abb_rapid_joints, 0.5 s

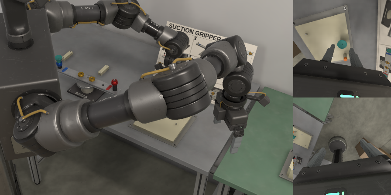R joints 126 25 -126 89 -72 32 148, 574 -268 418, 0 0 -100, 0 -100 0, 110. L joints 79 22 -108 61 -66 2 -120, 603 257 82, -1 0 -100, 95 32 -1, 46. Torso joints 939. Base. Camera 104 -1017 1311, 22 71 -67, 96 -26 3
T_ROB_R: MoveAbsJ [125.9,25.2,-126.2,88.6,-71.8,32.5,148.3], vmax, fine, tool0;
T_ROB_R: g_MoveTo 110.0;
T_ROB_L: MoveAbsJ [78.7,21.6,-108.3,61.2,-65.6,1.7,-119.6], vmax, fine, tool0;
T_ROB_L: g_MoveTo 45.7;
Set_torso [939.3];
Set_base [0.0,0.0,0.0];

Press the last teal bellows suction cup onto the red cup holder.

T_ROB_R: MoveAbsJ [125.9,25.2,-126.3,88.6,-71.8,32.5,148.3], vmax, fine, tool0;
T_ROB_L: MoveAbsJ [77.7,21.3,-108.6,60.2,-64.4,1.4,-120.2], vmax, fine, tool0;
Set_base [0.1,0.0,0.0];
